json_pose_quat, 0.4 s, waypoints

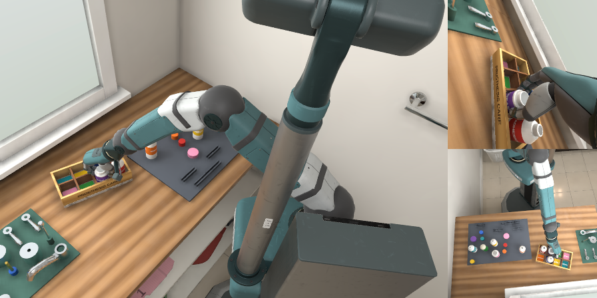R 273 636 67, 18 -1 -98, 10 99 1, 38, tips 15 19 124, 24 72 126, 6 72 125. Base. Camera -402 282 1013, 67 -3 -75, 8 -99 11
{"arm": {"position": [0.273, 0.636, 0.067], "rotation": [0.089, 0.051, 0.995, -0.001], "gripper": 0.038, "thumb": [0.015, 0.019, 0.124], "index": [0.024, 0.072, 0.126], "middle": [0.006, 0.072, 0.125]}, "base": [0.000, 0.000, 0.000]}

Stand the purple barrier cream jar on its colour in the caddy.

{"arm": {"position": [0.274, 0.635, 0.066], "rotation": [0.093, 0.047, 0.995, -0.004], "gripper": 0.045, "thumb": [0.015, 0.015, 0.125], "index": [0.024, 0.077, 0.126], "middle": [0.006, 0.076, 0.125]}}
